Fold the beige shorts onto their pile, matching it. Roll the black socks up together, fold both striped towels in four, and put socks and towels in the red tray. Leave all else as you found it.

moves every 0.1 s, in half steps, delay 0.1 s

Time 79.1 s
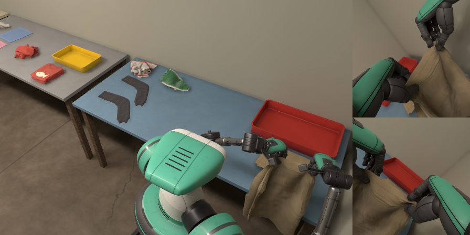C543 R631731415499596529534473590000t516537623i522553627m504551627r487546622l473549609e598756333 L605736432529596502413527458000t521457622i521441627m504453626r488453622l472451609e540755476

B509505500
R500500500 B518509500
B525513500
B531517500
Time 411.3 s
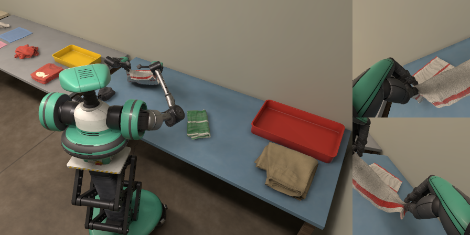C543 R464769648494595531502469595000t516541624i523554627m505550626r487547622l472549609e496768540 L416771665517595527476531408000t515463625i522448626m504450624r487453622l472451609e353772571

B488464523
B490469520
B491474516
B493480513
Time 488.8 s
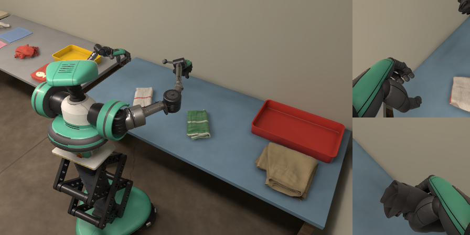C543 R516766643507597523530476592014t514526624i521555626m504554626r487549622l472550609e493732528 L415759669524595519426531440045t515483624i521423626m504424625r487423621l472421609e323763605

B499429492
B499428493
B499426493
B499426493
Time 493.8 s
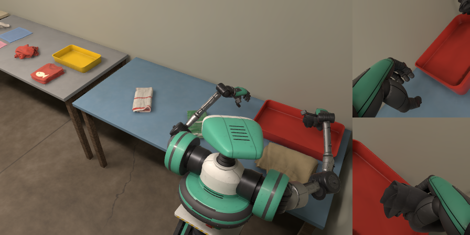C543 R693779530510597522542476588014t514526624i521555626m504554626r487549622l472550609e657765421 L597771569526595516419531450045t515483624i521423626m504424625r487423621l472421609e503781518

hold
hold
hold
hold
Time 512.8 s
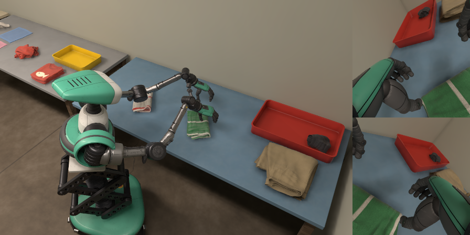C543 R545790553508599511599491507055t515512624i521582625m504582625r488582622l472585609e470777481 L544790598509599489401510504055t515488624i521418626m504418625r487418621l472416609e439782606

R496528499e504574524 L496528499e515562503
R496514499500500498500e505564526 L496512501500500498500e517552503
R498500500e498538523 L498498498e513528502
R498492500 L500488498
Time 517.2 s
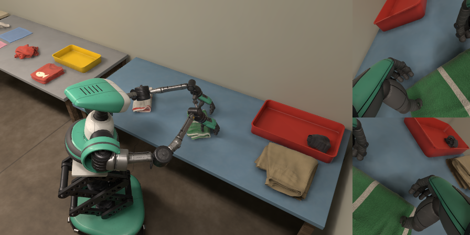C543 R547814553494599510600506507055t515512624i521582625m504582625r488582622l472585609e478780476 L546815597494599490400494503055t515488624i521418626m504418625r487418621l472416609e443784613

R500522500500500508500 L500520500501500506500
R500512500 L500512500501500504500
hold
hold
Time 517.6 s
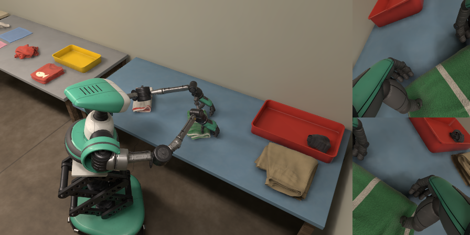C543 R547818553489599510599510508054t515512624i521582625m504582625r488582622l472585609e477780478 L546818596489599490401490503055t515488624i521418626m504418625r487418621l472416609e445784611

R498504500t500503500i500497500m500497500r500497500l500497500 L496504501t500497500i500503500m500503500r500503500l500502500
R494502499t500505500i500495500m500495500r500495500l500494500 L494504501t500495500i500505500m500505500r500505500l500504500
R494502499t500505500i500495500m500495500r500495500 L492504501m500505500r500505500l500504500
R494502499t500504500i500495500m500495500r500495500l500495500 L494504501t500496500i500505500m500505500r500505500l500504500
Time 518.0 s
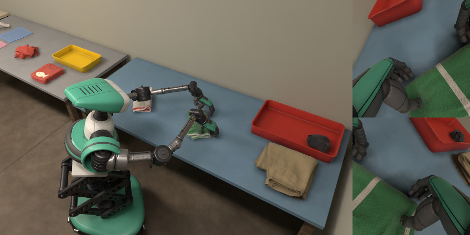C543 R546818553489599510599510508048t515515624i521578625m504578625r488579622l472580609e478781478 L545818596489599490401489503048t515485624i521422626m504422625r487421621l472419609e444784611

R496504499t500504500i500495500m500495500r500495500l500495500 L494506501t500496500i500505500m500505500r500505500l500504500
R494504499i500495500m500495500r500495500l500494500 L494506501t500496500i501506500m500505500r500505500l500504500
R494504499t500503500i500495500m500495500r500494500l500495500 L494506499t500496500i501506500m500505500r500505500l500504500
R494504499t500503500i500495500m500495500r500494500l500495500 L494506499t500496500i500506500m500505500r500505500l500504500
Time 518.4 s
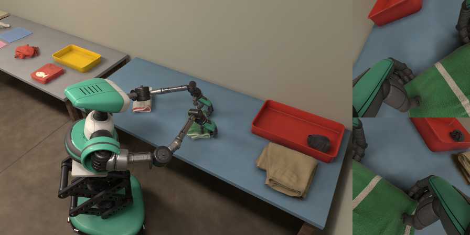C543 R545818553489599510599510508037t515520624i521572625m504572625r488572622l472573609e478781477 L544818596489599490401490503038t515481624i521429626m504428625r487427621l472424609e444785612

R496504501t500503500i500495500m500495500r500494500l500495500 L494506501t501496500i500506500m500505500r500505500l500505500
R496504501t500503501i500495500m500495500r500494500l500495500 L494506501t501496500i500506500m500505500r500505500l500505500
R494504499t500503501i500495500m500495500r500494500l500495500 L494506501i500506500m500505500r500505500l500505500
R494504499t500504500i500494500m500495500r500494500l500495500 L494506501t501496500i500506499m500505500r500505500l500505500
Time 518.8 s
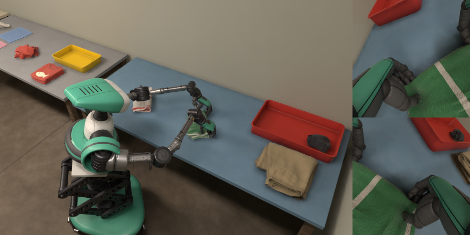C543 R544818553489599510599510508027t515523624i521566626m504566625r488565622l472567609e478782476 L543818596489599490401489503027t514477624i521436626m504434625r487434621l472430609e443786613

R494504499t500505500i500494500m500495500r500494500l500495500 L492506501i500507499m500505500r500505500l500505500
R494506499t500505500i500494500m500495500r500494500l500495500 L492506501t500496501i500506500m500505500r500505500l500505500
R494506499t500505500i500493500m500495500r500494500l500495500 L492508501i500505500m500505500r500505500l500506500
R494506499t500505500i500493499m500494500r500494500l500495500 L492508501t500495500i500507500m500505500r500505500l500506500
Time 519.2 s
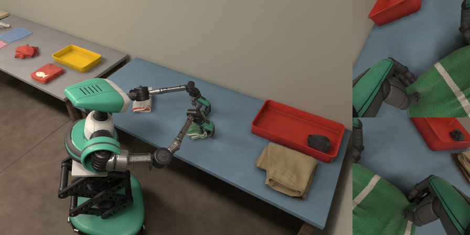C543 R543818553489599510599510508017t515528625i521560626m504560626r488557622l472561609e478782475 L542817596490599490401490503019t515474625i521441626m504440626r487440621l472437609e442786614

R494506499t500506500i500492499m500494500r500494499l500495500e501496494 L492508501t500493500i500508499m500506500r500505500l500506500
R494506499t500506500i500492499m500494499r500494499l501495500e501498494 L492508501t500493500i499509499m500506500r500505500l500506500
R494506499t500502500i500497499m500493499r500494500l501495500 L492508501t500498499i499504498m500507499r500505500l500506500
R494508499t500502499m500492499r500496500l500495500 L492512501t500498499m500507499r500505500l500506500
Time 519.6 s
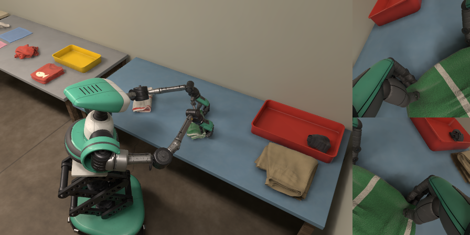C543 R542817553489599510599510508012t515529626i522556627m504556627r487550622l472554609e478781474 L541817596490599490401490503012t515472626i521444627m504445626r487446622l472444610e441786615

R496508499m500492499l500495500 Lm500507499r500506500l501506500
Rt501514497i499492498m501496498 Lt500495499i500503499m500502499r500505500
Rt502531490i498483494m501492495 Lt501479494i499511496m500505497
Rt505544479i498476489m501488492 Lt504463485i498519492m501509494
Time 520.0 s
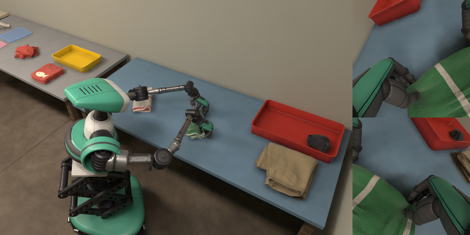C543 R541817553489599510599510508009t515530625i521555626m504553627r487547622l472549609e478782474 L540817596490599490401490503011t515472625i521445626m504448626r487451622l473451610e440787616

Rt506546475i498473486m501485491 Lt506454477i498524488m501513493
hold
Ri498472486m502484491 Lt505456477i494519490m500513493
L500510502t505456477i496522489m499513493
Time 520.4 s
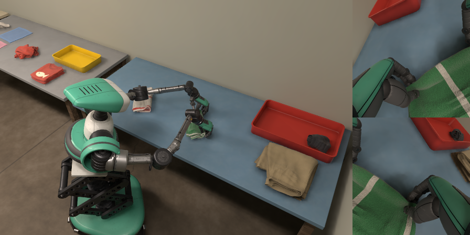C543 R541817553489599510599510508004t516535624i521555626m508553627r487548622l473549609e478782474 L540817596490599490401490503004t516469624i522449625m506449625r487451623l473451610e440787616

R500504500 L500508502t506455476i497524488m500514492
R498494500498500498500t506544475 L496498503i497525488m504514493
R494484501499500496500i497471486 L494488501500500498500t506454476
R492478501 L492480501499500496500i497525487m503515492
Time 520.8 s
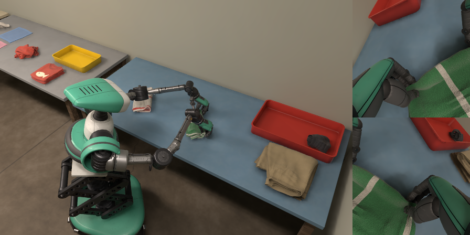C543 R541817553490599510599509508004t515535624i521555627m503553627r487548622l473549609e478782474 L539816596490599490401490503004t515469624i522450625m503450625r487452622l473451610e440787616

R492474500501500496500m502483491 L492476500499500494500t506453475
R492470500499500494500t506545475 L492472500501500494500i497526486
R490470500501500494500 L492472500501500494500t507452474
R490472500501500494500i497471486 L490472500499500494500i497526486e487492517
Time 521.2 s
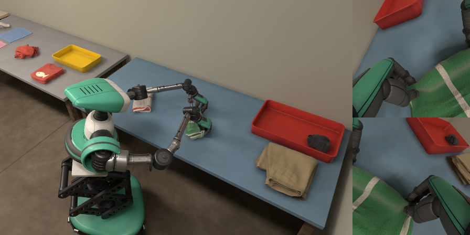C543 R539811553494599510600506508004t515535624i521554627m504553627r487548622l473549609e478781473 L538812596494599490400494503004t515469625i521450626m502450625r487452622l473451610e438787618

R490474500501500494500 L490472500499500494500
R490472500500500492500 L490472500499500494500m503515492
R490474500t506546474i497471485m501482491 L489474498499500494500
R494484499499500496500 L492486500499500496500
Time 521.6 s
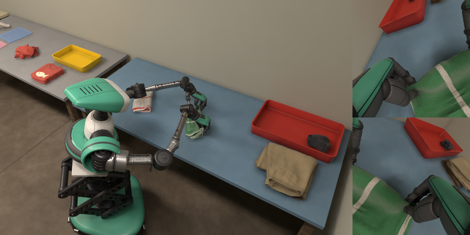C543 R538806553499599510600500508004t515535625i521554627m504553627r487548622l473549609e479780471 L536806596498599489400498503004t515468625i521450626m503450626r487452622l473451610e436785621

hold
L500500500
hold
hold
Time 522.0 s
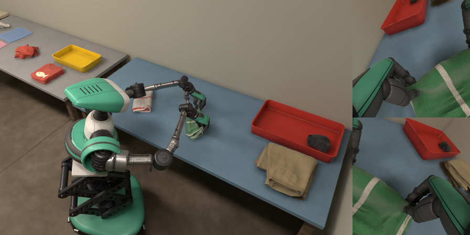C543 R537805553500600510600499508004t515534625i521554627m505552627r487548622l473549609e479780471 L536805596500599489400500503004t515468625i521450626m504450626r487452622l473451610e435786622

hold
R486486499502500498500 L486486499500500498500
R473472499501500496500 L475472499501500496500
R469462498501500494500e504486487 L469462500501500494500
R473460499501500494500 L474460501499500494500
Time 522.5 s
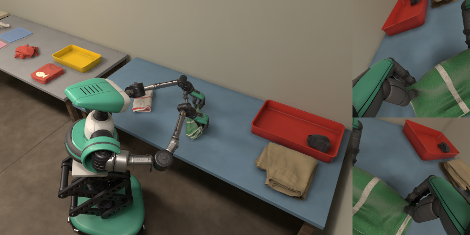C543 R535802553501599511600498508004t515535625i521554627m505552627r487548622l473549609e479779469 L534802596501599490400501503004t515468625i521450626m504450626r487452622l473451610e433785624

R482460499499500494500 L482460499499500494500
R488462500499500494500 L490462500499500494500
R494460501501500494500 L494458499499500494500
R494456499501500494500 L494456501499500494500
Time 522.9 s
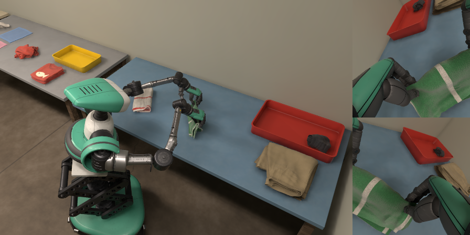C543 R531795553506599510599493508004t516535625i521554627m505553628r487548622l473549609e480776468 L530795596506599489400506503003t515468625i521449626m504450626r487452622l473451610e430784626

R494454499501500494500 L494454499501500494500
R494454499501500494500 L496454499501500494500
R498454500501500494500 L496454499499500494500
R498454500501500494500 L498456500499500494500
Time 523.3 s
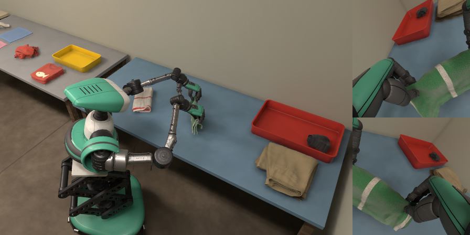C543 R530786553510599511599489508004t516535625i521555627m505553628r487548622l473549609e480773469 L529786596510599489401511503003t515468625i521449626m504450626r487452622l473451610e430782627

R498470500 L498470500
R498488500500500498500
hold
hold
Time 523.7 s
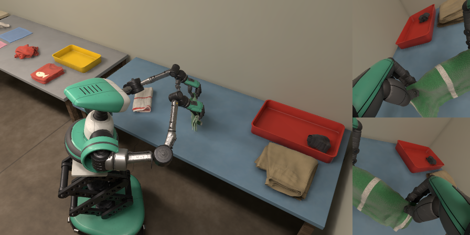C543 R530780553513599511599486508004t516535625i521555627m505553628r487548622l473549609e480770469 L529780596513599489401513503003t515468625i522449626m504450626r487452622l473451610e431780627

L500500500500500498500
hold
hold
hold
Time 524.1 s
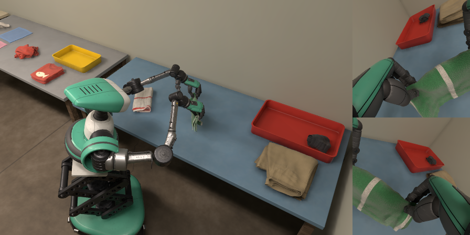C543 R530780553513599511599486508004t516535625i521555627m505553628r487548622l473549609e480770469 L529780596514598489401514503003t515468625i522449626m504450626r487452622l473451610e430780627

hold
hold
L500498498
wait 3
R511490482500498498500 L507492482500498500500
R522482465501496496500e504492467 L516484464502496498500
R532478453501496496500 L522478453501496496500
R530482454502494498500 L522480453501494496500
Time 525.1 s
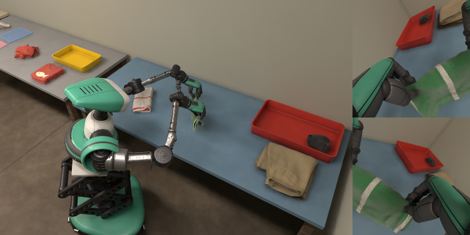C543 R532778550514598511598485509004t516535625i521555627m505553628r487548622l473549609e481770466 L530778593514598489401515501003t515468625i522449626m504450627r487452622l473451610e433780626

R531480458502494498500 L522478457e528484478
R529480458501494496500 L520480455500494498500e528482476
R530478456499496496500 L520478455499494496500
R530478456499496496500 L522478453501494496500
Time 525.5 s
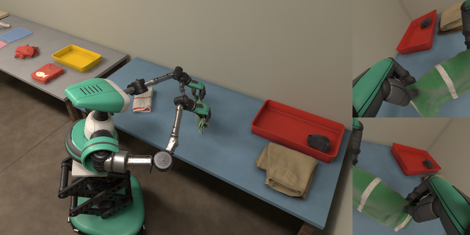C543 R538775542516598513598483513004t516535625i521555627m505553628r487548622l473549609e481769459 L535775584517598490401516498003t515468625i522449626m504450627r487452622l473451610e439777621

R528480456501496496500 L522480455501496496500
R530480456501494496500 L522480457501494496500
R531480458 L520480457499494496500
R531478458502494498500 L520478455499494496500
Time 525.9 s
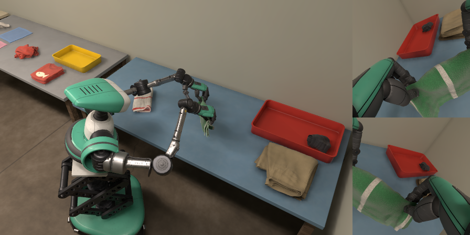C543 R544771533518597513597480516004t516536625i521555627m505553628r487548622l473549609e480769453 L540771575519598491402519494003t515468625i522449626m504449627r487452622l473451610e445774615

R529480458501494496500 L520480455501496496500
R528480456501494496500 L522480455501496496500
R528480456499496496500 L522480455499494496500
R528480456499496496500e496488476 L522478455499494496500
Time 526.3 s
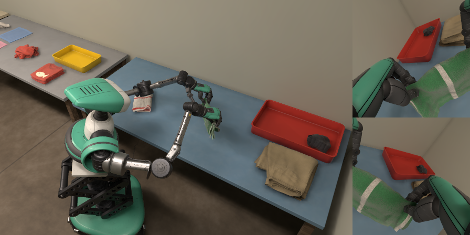C543 R550767524519597515596478520004t516536625i521555627m505553628r487548622l473549609e479768448 L544767566522597492403521491003t515467625i522449626m504449627r487452622l473451610e450771608

R530478456501496496500 L520480455501494496500
R529480458502496498500 L519480460501496496500
R518488474502496498500 L511488473
R506496491 L504494489500498498500
